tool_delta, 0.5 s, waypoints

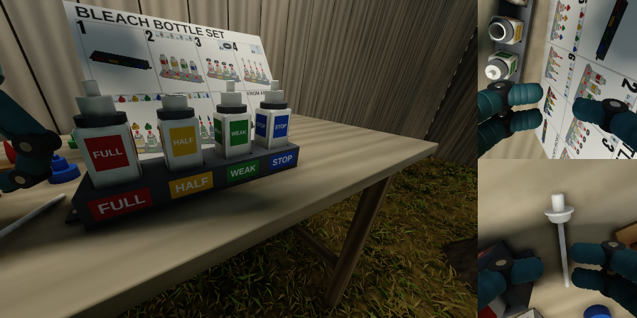R -226 92 130, 0 100 -5, -100 -1 -9, 20, tips 0 -19 129, 12 17 130, -12 18 130. L -121 -144 330, 1 100 -1, -66 1 75, 22, tips 0 20 130, 12 -19 131, -12 -19 131. Base. Head 0 25. Camera 147, 0 42 91, 100 0 0

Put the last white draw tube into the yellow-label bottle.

R500505518500499505496t500502500i500499500m500498500 L500500500t500500500i500500500m500500500 B500500500
